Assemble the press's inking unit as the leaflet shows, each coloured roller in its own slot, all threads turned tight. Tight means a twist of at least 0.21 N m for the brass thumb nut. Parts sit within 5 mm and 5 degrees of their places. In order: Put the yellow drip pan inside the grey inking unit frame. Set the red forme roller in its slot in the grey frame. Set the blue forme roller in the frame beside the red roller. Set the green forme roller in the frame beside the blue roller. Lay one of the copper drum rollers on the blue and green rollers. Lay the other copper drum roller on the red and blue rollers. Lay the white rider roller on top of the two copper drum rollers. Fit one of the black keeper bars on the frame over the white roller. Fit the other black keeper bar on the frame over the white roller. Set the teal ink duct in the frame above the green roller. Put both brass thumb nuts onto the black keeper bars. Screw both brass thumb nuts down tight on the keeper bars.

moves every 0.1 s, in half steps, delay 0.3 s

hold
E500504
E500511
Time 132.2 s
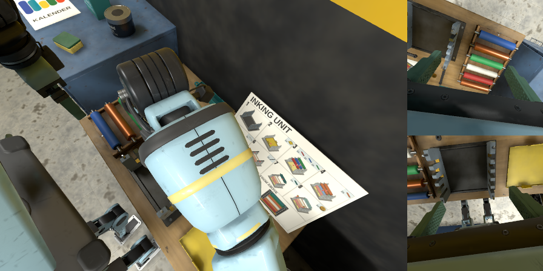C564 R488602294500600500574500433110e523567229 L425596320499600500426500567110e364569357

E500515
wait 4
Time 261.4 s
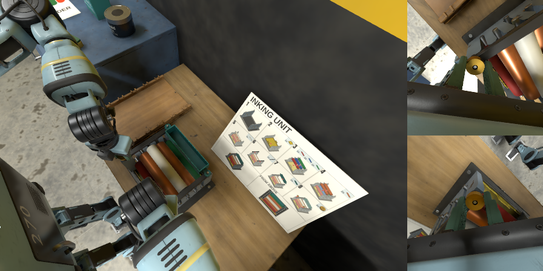C564 R477651264499600500400499503030e520585201 L441652306499600500597501474029e402576369

R500498497498536499500 L500498503501536498500
R500498497500540500500 L500498503501540498500
R500498497500564500500e500498497 L500498503502564501500e501494498
R500498497498588499500 L500498503502588501500
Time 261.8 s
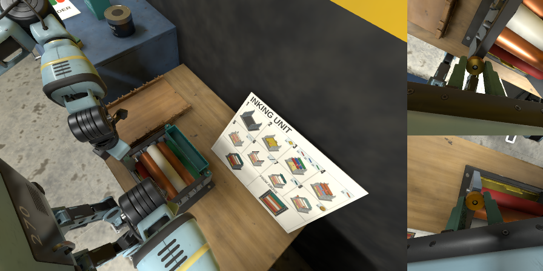C564 R477651264500600500407500537030e520586201 L441653306499600499581500442029e401575369

R500498497498578499500 L500498503500578500500
R500498497500554500500 L500498503500552500500
R500498497500540500500 L500498503500540500500e500492497
R500498497498536499500 L500498503501536498500
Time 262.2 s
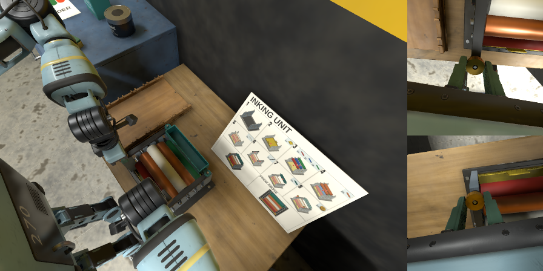C564 R477651264500600500435500576030e520586201 L441653306499600500545500411029e401575369

R500498497498536499500 L500498503501536498500
R500498497499540502500e500496500 L500498503500540500500
R500498497500564500500 L500498503502564501500
R500498497498592499500 L500498503502592501500e501494498
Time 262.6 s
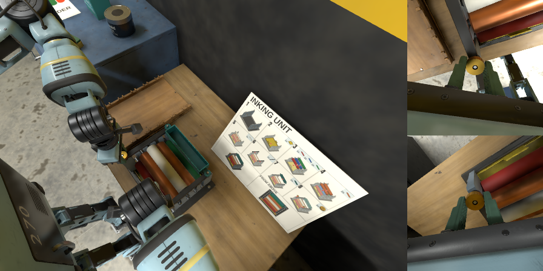C564 R477651264500600500465500594030e520587201 L441653306499600500511500401029e401574369

R500498497498606499500 L500498503500606500500
R500498500500606500500e498504499 L500498503500604500500
R500498500500570500500 L500498503500568500500
L500498503500526500500
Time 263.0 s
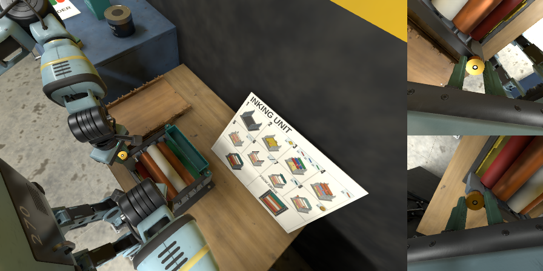C564 R477651264500600500514500599030e520588201 L441653306499600500463499407029e402575369

hold
hold
hold
hold
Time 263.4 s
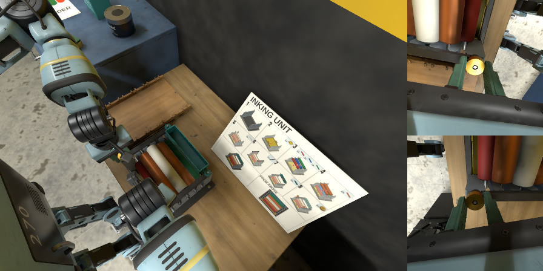C564 R477651264500600500561500580030e520588201 L441653306499600500422499437029e401574369

hold
R500496500
hold
hold
L500500500500500500500
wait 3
R500496500500500500510 L500500500500500500510
R500496500500500500509 L500500500500500500509
hold
hold
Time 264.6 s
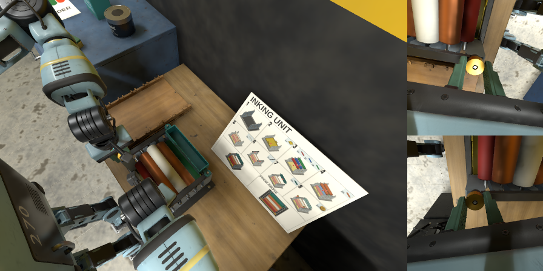C564 R477651264500600500560500580030e520588200 L441653306499600499422499438029e401575369

R500502500500488500500 L500500500500486500500
R500500500500452500500 L502498501500448500500
R500500500499418502500 L500498503501414498500
R500500500499400502500e500492503 L499498502501400498500e501498498
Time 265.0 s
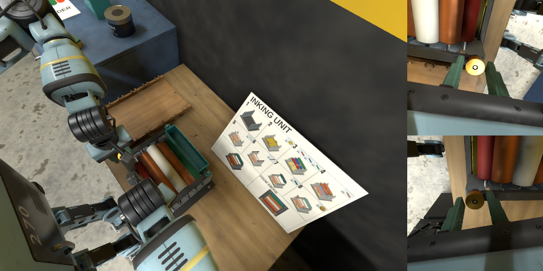C564 R477651264500600500560500580039e520588200 L441653306499600499422499437038e401575369

R500500500500394500500 L500500500500394500500
R500498500500392500500 L500500500500392500500
R500500500500392500500e500492500 L500500500500392500500e500500500
R500500500502392501500 L500498500500392500500
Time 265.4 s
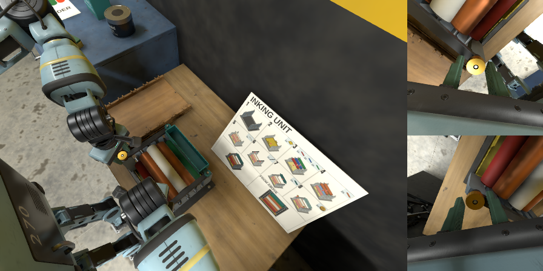C564 R477651264500600499501501600039e520588201 L441652306500600500475500403038e401575369

R500500500502392501500 L500498500500392500500
R500500500500392500500e502492501 L500502500500390500500e500502500
R500498500500392500500 L500500500500390500500
R500498500500392500500 L500500500500392500500
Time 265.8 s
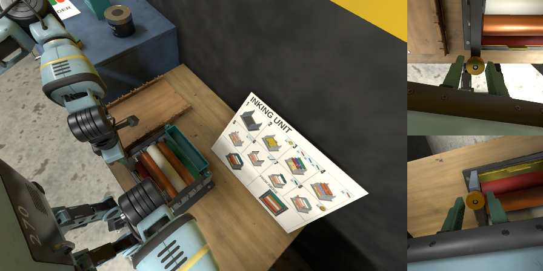C564 R477651264500600500428500569039e520586201 L441652306499600500554500416038e401575369

R500500500500392500500e500492500 L500500500501392498500e502500501
R500500500500392500500 L500500500501392498500
R500500500500392500500 L500500500500392500500
R500500500500392500500e500494500 L500500500500392500500e499502502
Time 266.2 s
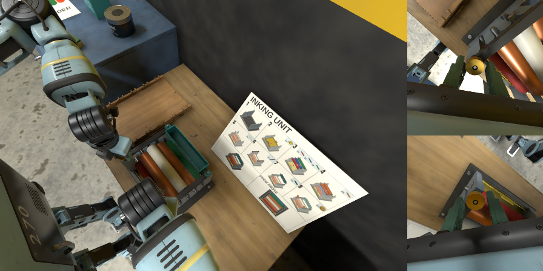C564 R477651264500600500400500494039e520585201 L441652306499600500599501483038e401576369

R500500500499392502500 L500500500500392500500
R500500500499392502500 L500500500498392499500
R500500500500392500500e500492500 L500500500498392499500e499502502
R500500500502394501500 L500498500500392500500
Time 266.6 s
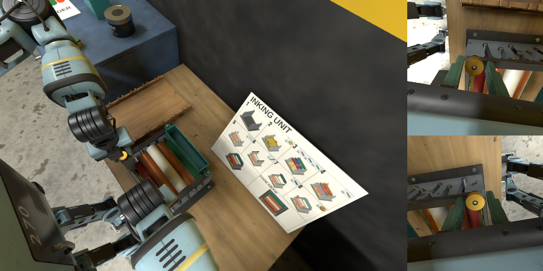C564 R477651264500600500436500423039e520584201 L441652306499600500579500561038e401577369

R500500500500392500500 L500498500500392500500
R500500500500392500500e500492503 L500500500500390500500e500502500
R502498501500400500500 L500500500501398498500
R500500500500438500500 L500500500500438500500
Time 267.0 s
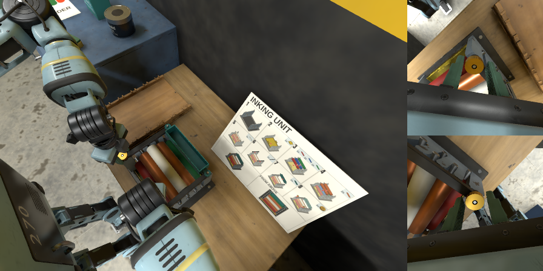C564 R477651264500600500512500401039e520582201 L441652306499600500510500600038e401577370

R500500500499478502500 L500500500500478500500
R500500500
R500500500500500500487 L500500500500500500487
hold
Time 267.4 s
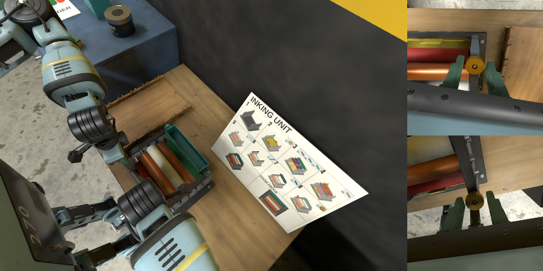C564 R477651264500600500565500424039e520581202 L441652306499600500452500588038e401578370

hold
hold
R501500498498508499500 L499500502500508500500
R501500498498546499495 L499500502500546500500
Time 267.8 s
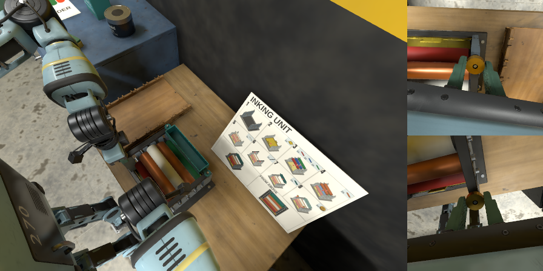C564 R477651264500600500566500425030e520581202 L441652306500600500452500588029e401578370

R501500498500588500500e500502497 L499500502502588501500e501494498
R501500498500606500500 L499500502502606501500
R501500498500610500500 L499500502502610501500
R501500498498610499500e500504500 L499500502502610501500e501494498
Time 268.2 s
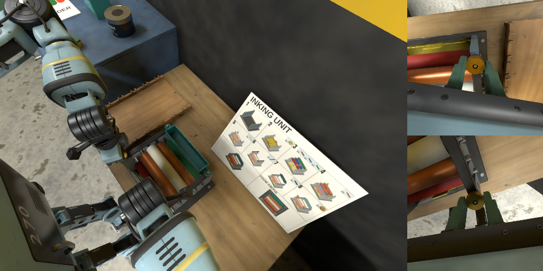C564 R477651264500600500546500411030e520582202 L441652306500600500474500596029e401578370

R501500498498604499500 L499500502502604501500
R501500498498578499500 L499500504502580501500
R501500498498552499500 L499500504500554500500
R501500498500540500500 L499500504500540500500
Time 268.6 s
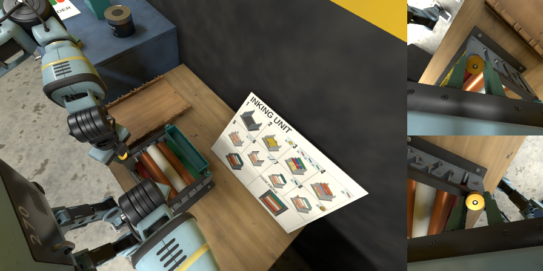C564 R477651264500600500467500405030e520583201 L441652306500600500552500585029e401577369

R500500500500536500500e500496500 L499500504502536501500e501492498
R501500498498536499500 L499500504502536501500
R501500498498542499500 L499500504502542501500
R500500500498566499500 L500500503502568501500
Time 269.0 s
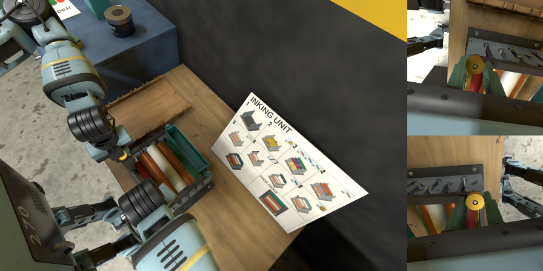C564 R477651264499600500433499426030e520584201 L441652306500600499581501558029e401578370

R500500500498592499500 L500500503502594501500e501494498
R500500500500606500500 L500500503500606500500
R500500500500608500500e500502497 L502500504500610500500
R500500500500608500500 L502500504500610500500
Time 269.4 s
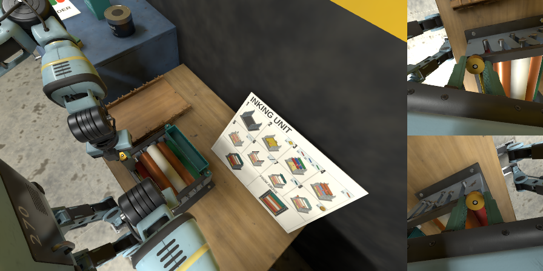C564 R477651264500600499408500461030e520584201 L441652306499600500598501519029e401577369

R500500500500472500500 L500500500500472500500
R500500500500426500500
L498500496
hold
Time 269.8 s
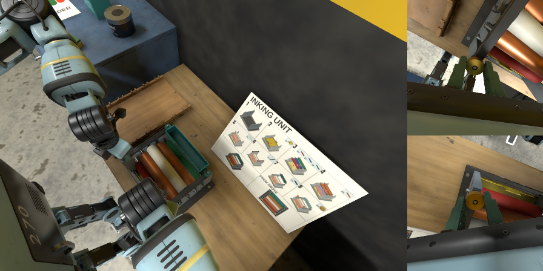C564 R477651264500600500405500530030e520585201 L441652306499600500587500450029e401576369

hold
R500500500500500500490 L498500496499500502490
hold
hold
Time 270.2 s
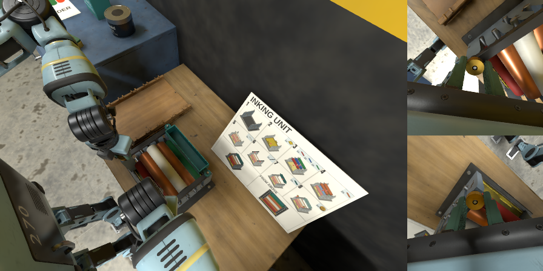C564 R477651264500600500400500498029e520585201 L441652306499600500598501481029e401577369

hold
R500500500500506500500 L498500496500508500500
R500500500500524500500 L498500496500526500500e501494498
R500500500500542500500 L498500496499542502500
R500500500500548500500 L498500496499548502500
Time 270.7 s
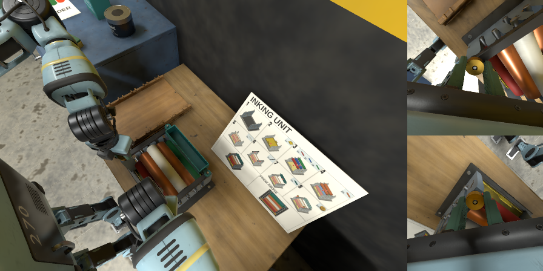C564 R477651264500600499400500498029e520585201 L441652306499600500598501481028e401577369

R500500500500544500500 L498500496499542502500
R501500498500528500500 L498500496499524502500
L498500496499510502500
hold
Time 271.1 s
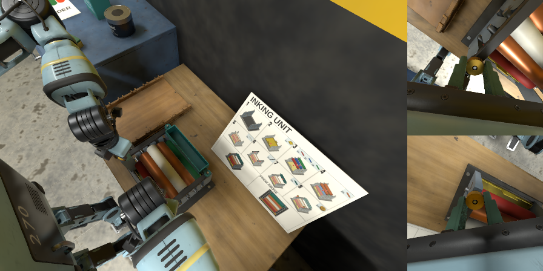C564 R477651264500600499402500522030e520586201 L441652306499600500590501457028e401577369

hold
R500500500500504500500 L498500496499508502500
R500500500500506500500 L498500496499512502500
R501500498500508500500 L498500496500514500500
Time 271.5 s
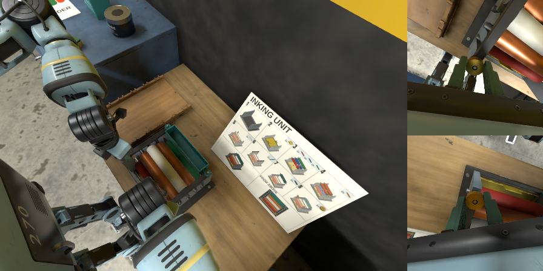C564 R477651264499600499406500533029e520586201 L441652306499600500586501448028e401577369

R500500497500508500500 L498500496500514500500
hold
L498500496497506500500
hold
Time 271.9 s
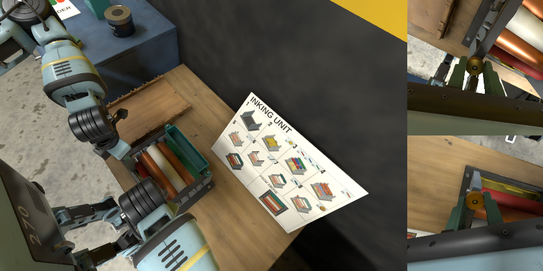C564 R477651264499600500407500537029e520587201 L441652306499600500582501443029e401577369

hold
R500500500500508500500
R500500500500512500500
R500500500500514500500
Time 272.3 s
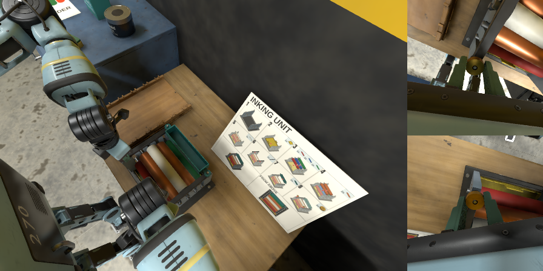C564 R477651264499600500407500538029e520587201 L441652306499600500581500441029e401577369

R500500500500514500500
hold
R501500498500504500500
hold
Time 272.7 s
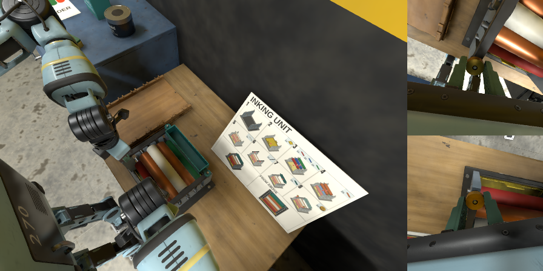C564 R477651264499600500410500544029e520587201 L441652306499600500581500441028e401577369

hold
R500500500500508500500
R500500500500516500500
R500500500501520498500
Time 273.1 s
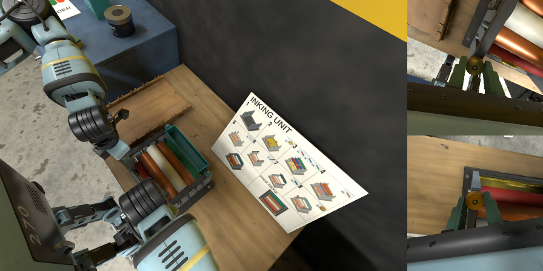C564 R477651264499600500412500547029e520587201 L441652306499600500581500441028e401577369

R500500497501518498500e500494500
R500500497500510500500 Le503494497
hold
hold
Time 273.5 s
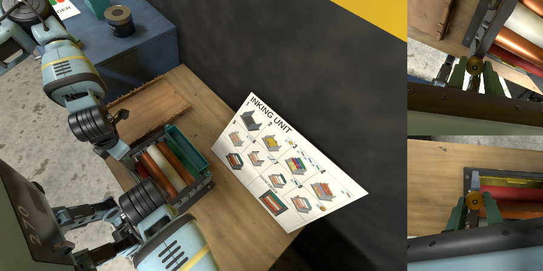C564 R477651264500600500417500555029e520587201 L441652306499600500580500441028e401577369

hold
R500500500500506500500
R500500500500510500500
R500500500500510500500
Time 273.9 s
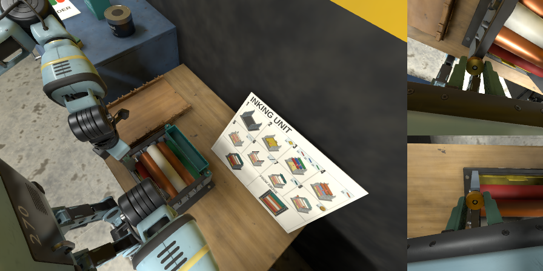C564 R477651264500600500419500558029e520586201 L441652306499600499580500441028e401576369

R498500499500510500500
R498500499500508500500
hold
hold
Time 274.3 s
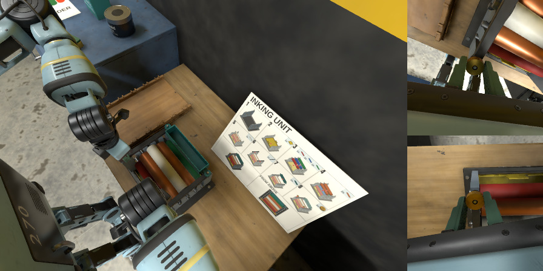C564 R477651264500600500422500562029e520586201 L441652306499600499580500441028e401576369

hold
R500500500500504500512 L498500496500502500512
hold
hold
L500500500
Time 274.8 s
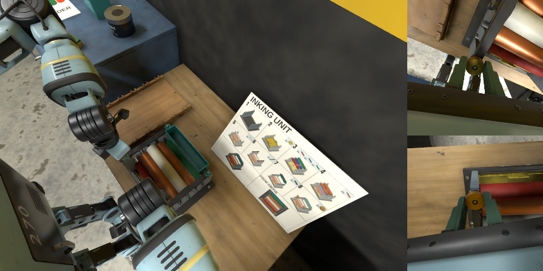C564 R477651264500600500423500564030e520587201 L441652306499600499580500440028e401576369

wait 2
R501498498 L500498500
R501488498 L499488502
R501472498500500500529 L497472503500500500530
R504446495 L495446506
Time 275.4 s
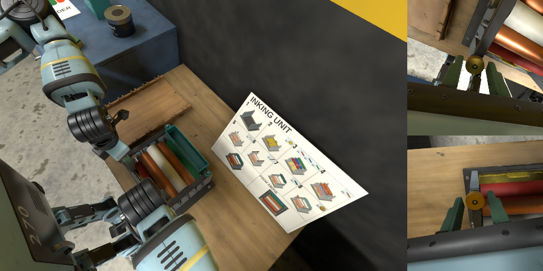C564 R477651264500600500424500565041e520587201 L441652306499600499580500440040e401576369

R509424489 L492424509
R514416483 L487416515
R515422479 L483420520e461456512
R515444482 L483444520e465466510
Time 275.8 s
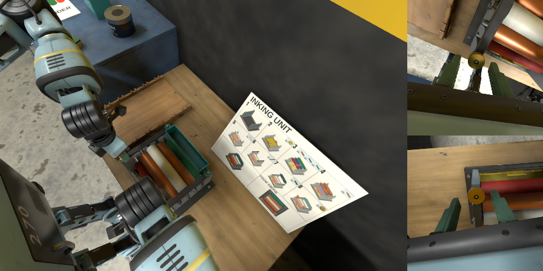C564 R477644263500600500424500565060e520583199 L440646307500600499580500440056e399572370

R513468485 L486470517
R508488491499500502500 L492488509
hold
hold
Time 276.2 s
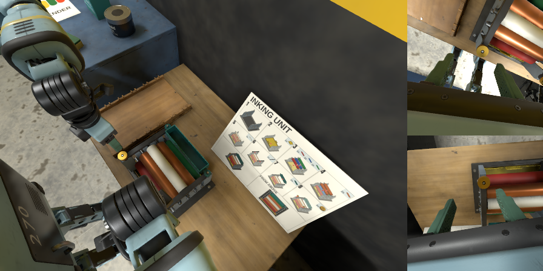C564 R481627259500600500424500565070e519576191 L437629311500600499580500440070e390563373

hold
R500500500
hold
R500502500
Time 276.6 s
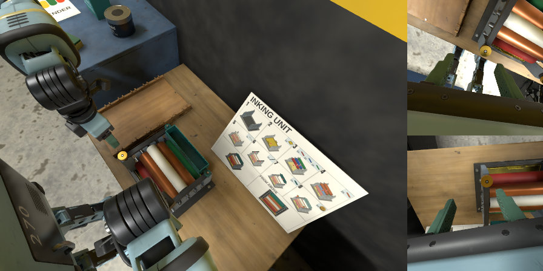C564 R481627258500600500424500565070e519576191 L436628312499600499580500440070e390563373

hold
hold
hold
hold
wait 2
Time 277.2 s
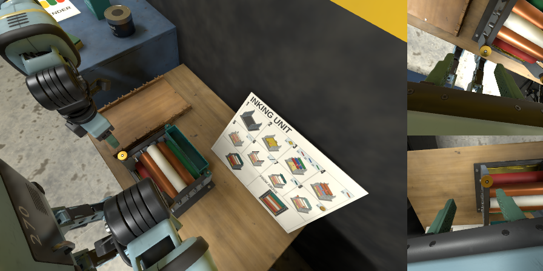C564 R481627258500600500424500565070e519576191 L436628312499600499580500440070e390563373

hold
hold
hold
hold
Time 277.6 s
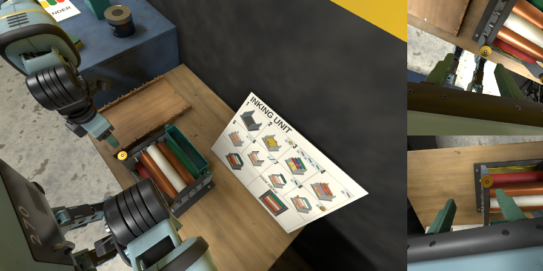C564 R481627258500600500424500565070e519576191 L436628312499600499580500440070e390563373

hold
hold
hold
hold
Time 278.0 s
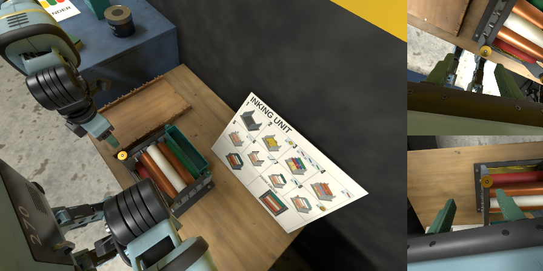C564 R481627258500600500424500565070e519576191 L436628312499600499580500440070e390563373

done
